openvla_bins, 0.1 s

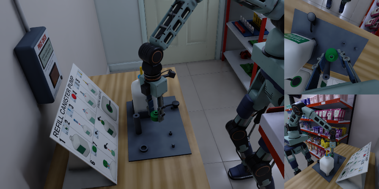R 57 79 1069, 10 79 60, 65 41 -64, 45. Camera 804, -10 -79 -60

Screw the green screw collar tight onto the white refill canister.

126 115 125 125 104 110 67
